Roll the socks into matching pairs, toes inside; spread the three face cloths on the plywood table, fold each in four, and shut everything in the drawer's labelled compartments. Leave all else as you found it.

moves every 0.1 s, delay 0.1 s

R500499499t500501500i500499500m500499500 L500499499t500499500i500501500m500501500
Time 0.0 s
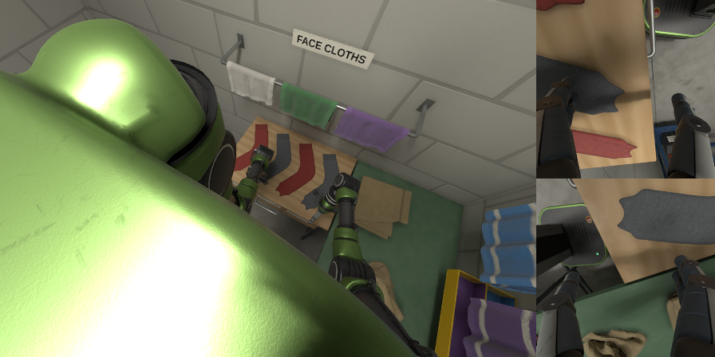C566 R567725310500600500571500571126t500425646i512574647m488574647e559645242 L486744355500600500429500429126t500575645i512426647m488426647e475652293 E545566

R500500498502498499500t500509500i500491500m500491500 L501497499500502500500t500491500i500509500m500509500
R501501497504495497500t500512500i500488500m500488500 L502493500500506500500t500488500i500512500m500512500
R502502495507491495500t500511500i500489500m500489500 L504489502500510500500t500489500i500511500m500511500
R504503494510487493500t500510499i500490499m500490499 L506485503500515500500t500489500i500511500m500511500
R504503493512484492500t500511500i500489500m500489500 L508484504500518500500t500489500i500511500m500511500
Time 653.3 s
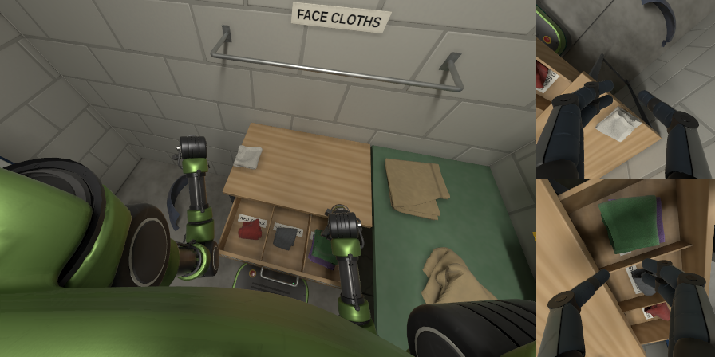C560 R560692300499600498452498412045t500469645i512531646m488530647e556653201 L426671366491598515450483585034t500526646i512475647m488475647e447656265 E514560

R463473542503497499500 L487487497500497501500
R457474544503497499500 L487487497
R454475544503497498500 L487488497500497500500
R452476544503497499500 L488489496500497500500
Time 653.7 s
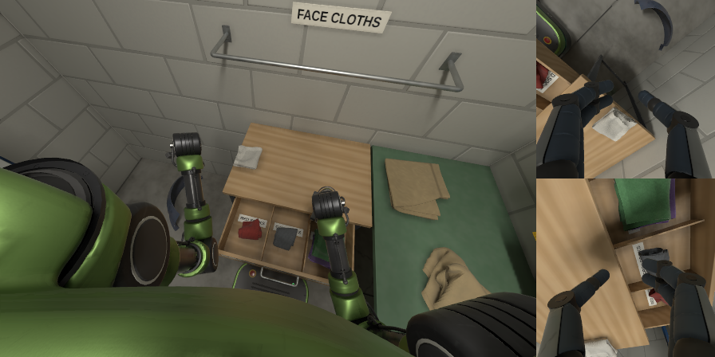C560 R547683316501600501456502410045t500469645i512531646m488530647e557656218 L421666366490598515447482583034t500526646i512475647m488475647e446656267 E514560

R451478543503497499500 L489490497500497500500
R451480542503496499500 L490491497
R452482541504496499500 L492493497500498500500
R452483539504496499500 L494494498500498500500
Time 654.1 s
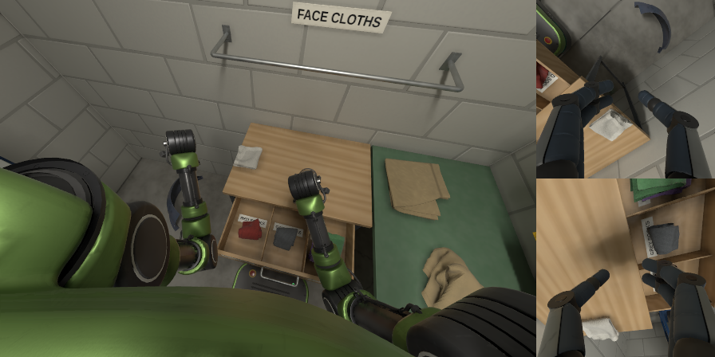C561 R532676329503600504459505409045t500469645i512531646m488530647e552656237 L418663365490598515445482582034t500526646i512475647m488475647e445656269 E514560

R452483537504496499500 L495494498
R450484537504495499500 L495495498500498500500
R449484536504495500500 L495495497
R448485536504495500500 L495496497
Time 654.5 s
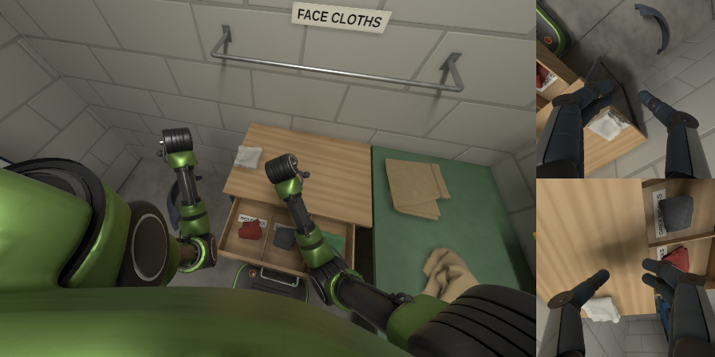C561 R514670344504600509464510407045t500469645i512531646m488530647e543653252 L415661364490598514443482580034t500526646i512475647m488475647e445655270 E514560

R448486535504495499500 L496496498500499500500
R448487534504495499500 L497496498
R448488533504495499500 L497496498500499500500
R451490532504495500500
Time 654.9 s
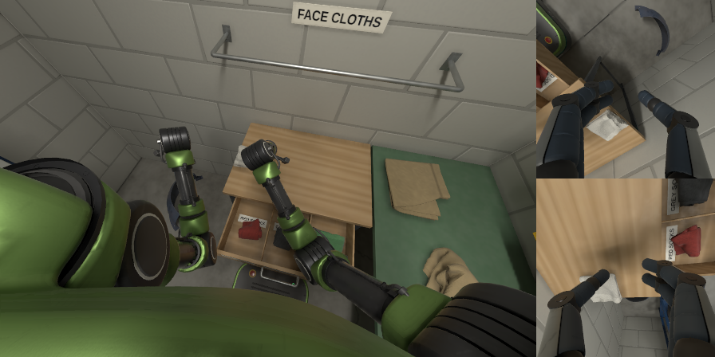C560 R501664360505599512469513406045t500469645i512531646m488530647e535644269 L417657369490598514443483580034t500526646i512475647m488475647e447652276 E514560

R454492531504495500500 L499497499500499500500
R459495529504496500500 L500498499
R463498527504496499500 L500498499
R466501526504497499500
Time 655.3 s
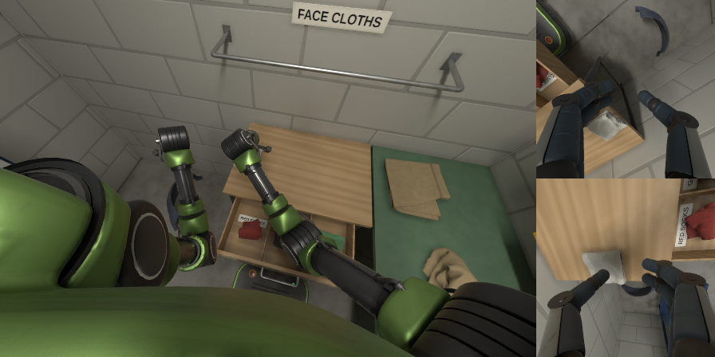C560 R484661372505598517475518405045t500469645i512531646m488530647e526636278 L416657369490599514442483579034t500526646i512475647m488475647e447652277 E514560

R469503524504497500500
R473504521504498500500
R478505518503498500500
R483505514503498500500
